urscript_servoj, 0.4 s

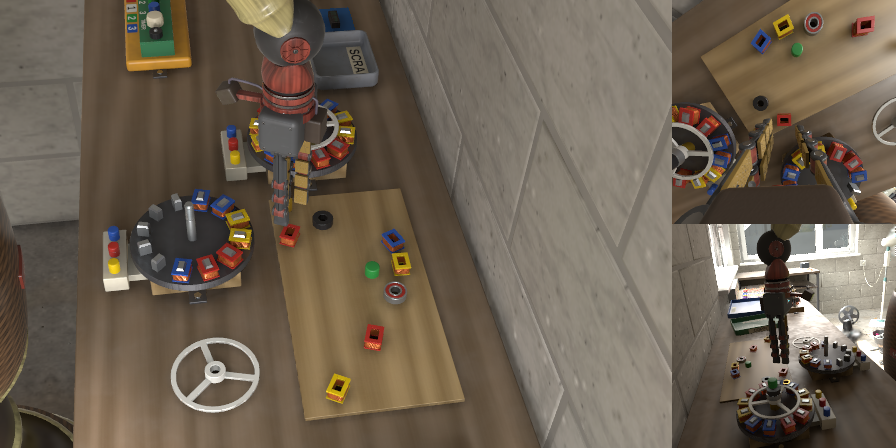R joints 3 18 39 91 1 32 28, 566 -23 81, -1 1 -100, -51 -86 0, 37. Torso joints 258. Camera 355 -916 984, 21 66 -72, 96 -26 4
servoj([0.0481, 0.3155, 0.6736, 1.5953, 0.0136, 0.5585, 0.4805])
rq_move(184)
set_torso([0.258])

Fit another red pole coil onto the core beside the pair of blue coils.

servoj([0.0514, 0.3476, 0.6854, 1.5756, 0.0094, 0.5273, 0.4941])
